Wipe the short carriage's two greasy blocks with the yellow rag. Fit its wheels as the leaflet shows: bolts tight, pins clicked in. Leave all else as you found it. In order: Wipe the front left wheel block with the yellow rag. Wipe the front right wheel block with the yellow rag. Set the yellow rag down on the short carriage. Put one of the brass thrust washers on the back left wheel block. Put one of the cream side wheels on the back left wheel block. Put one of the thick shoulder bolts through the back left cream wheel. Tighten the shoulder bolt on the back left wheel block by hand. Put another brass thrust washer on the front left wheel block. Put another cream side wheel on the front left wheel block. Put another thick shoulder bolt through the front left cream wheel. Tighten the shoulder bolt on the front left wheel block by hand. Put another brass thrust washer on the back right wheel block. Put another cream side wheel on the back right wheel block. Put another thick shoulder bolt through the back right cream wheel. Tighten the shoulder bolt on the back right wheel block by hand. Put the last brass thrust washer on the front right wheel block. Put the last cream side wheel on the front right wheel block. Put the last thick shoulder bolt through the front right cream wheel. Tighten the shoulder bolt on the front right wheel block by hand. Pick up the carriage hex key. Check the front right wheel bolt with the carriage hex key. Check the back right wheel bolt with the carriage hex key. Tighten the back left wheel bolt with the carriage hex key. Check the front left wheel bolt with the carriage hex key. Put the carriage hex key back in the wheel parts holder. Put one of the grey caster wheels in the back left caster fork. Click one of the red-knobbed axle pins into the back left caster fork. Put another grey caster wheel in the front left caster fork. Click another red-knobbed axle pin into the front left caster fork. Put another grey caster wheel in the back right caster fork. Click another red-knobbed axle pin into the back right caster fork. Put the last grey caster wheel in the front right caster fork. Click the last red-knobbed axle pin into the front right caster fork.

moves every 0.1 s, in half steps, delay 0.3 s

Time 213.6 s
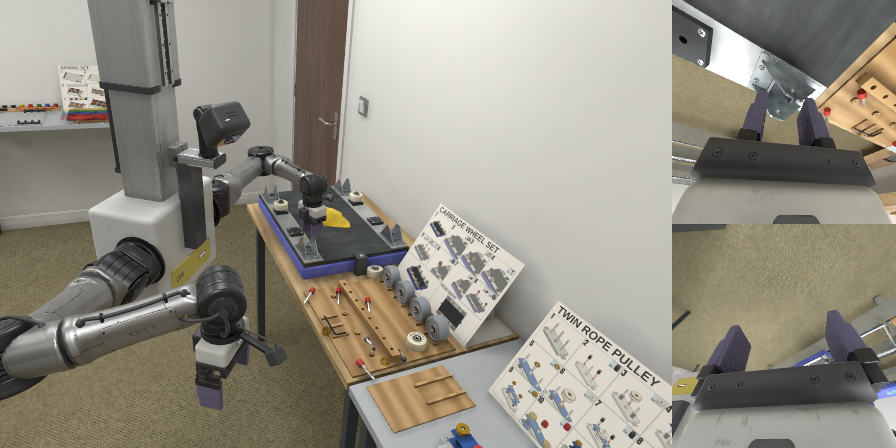C528 R465655398500600500477500403094e388630382 L495697611500600500568501426039e445656675

L555518386
L555518386
L555518384
L555518386
L555518386
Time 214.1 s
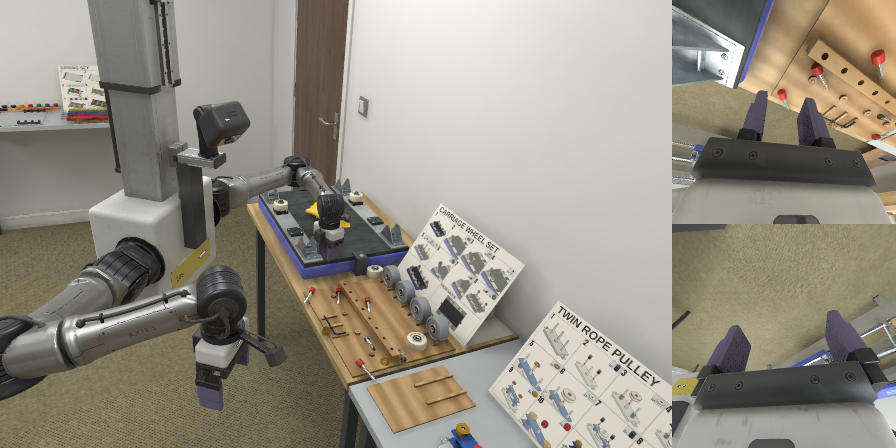C528 R465655398500600500477500403094e388630381 L508700582499600500568501426039e479657655

L555518386e563504387
Re500500500 L555518386
L555516386
L555516386
L555522388
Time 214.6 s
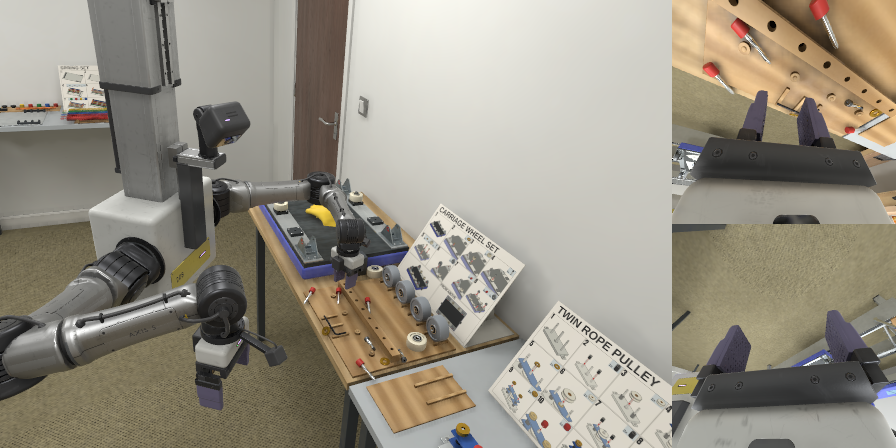C528 R465655398500600500477500403094e388630382 L524706548499600500568501426039e501660626

L557518386
L557518386
L554516392
L550516401
L540512426
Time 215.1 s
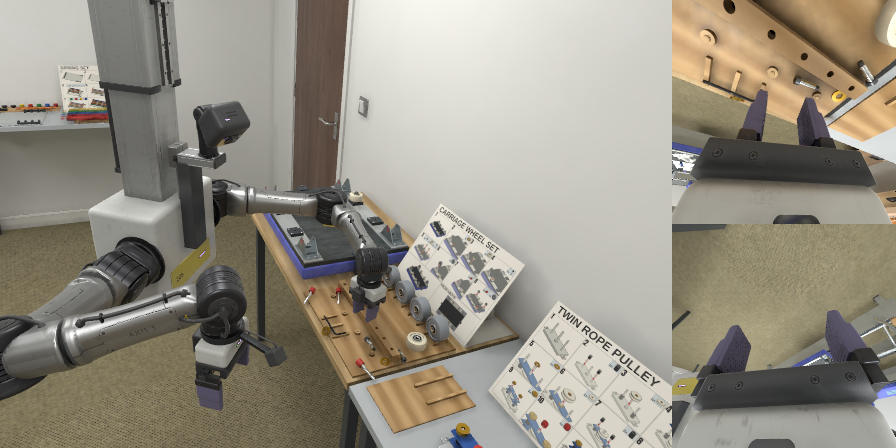C528 R465655398500600500477500403094e388630381 L539710517499600500568501426039e510662592

L527508454
L516504480
hold
hold
hold
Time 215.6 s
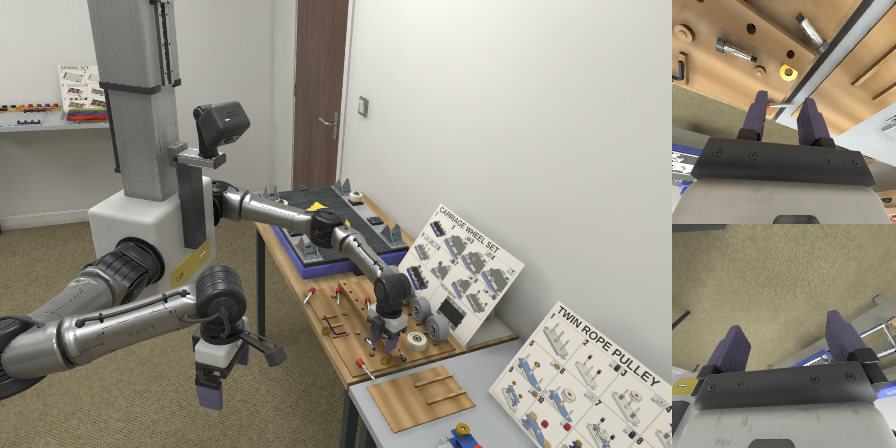C528 R465655398500600500477500403094e388630381 L549714493499600500568501426039e507664562

hold
hold
Le502486498
Le503472496
Le500464498
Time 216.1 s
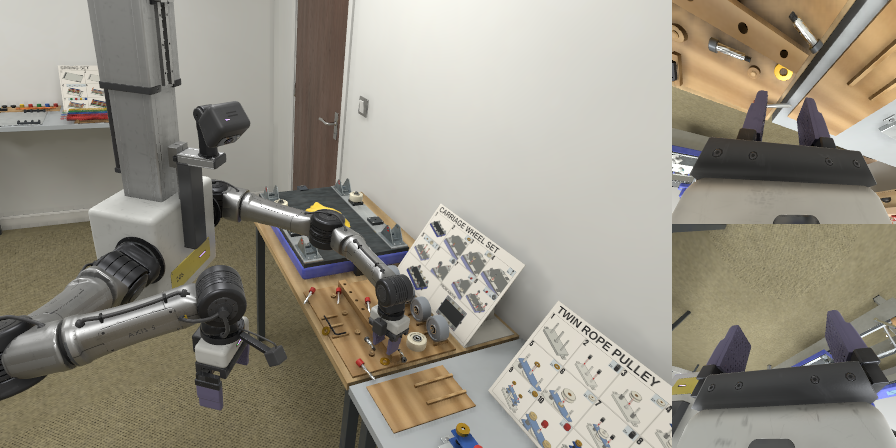C528 R465655398500600500477500403094e388630381 L550714492500600500568500426039e507664561

Le501462496
Re502504500 Le499464494
Le497468493
Le496462491
hold
